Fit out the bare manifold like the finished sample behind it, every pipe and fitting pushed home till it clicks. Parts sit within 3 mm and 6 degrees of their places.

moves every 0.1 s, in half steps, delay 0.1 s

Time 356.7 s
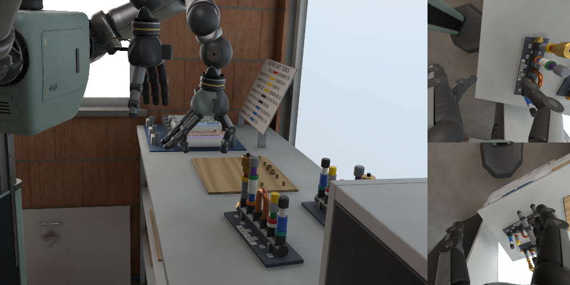C515 R464551513500600500521500598126t500425645i523574647m500574647r477574647e429465447 L496583542492600505595506530080t500550645i523402633m500452647r477399631e485487607

hold
hold
hold
hold
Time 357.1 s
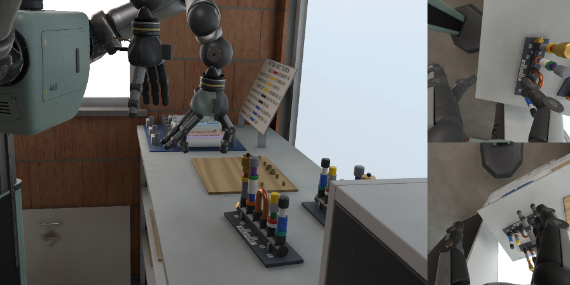C515 R464551513500600500521500598126t500425645i523574647m500574647r477574647e429465447 L496583542492600505595506530080t500550645i523402633m500452647r477399631e485487607

hold
hold
hold
hold
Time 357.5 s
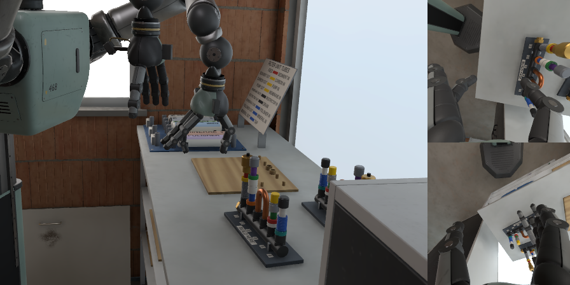C515 R464551513500600500521500598126t500425645i523574647m500574647r477574647e429465447 L496583542492600505595506530080t500550645i523402633m500452647r477399631e485487607

done
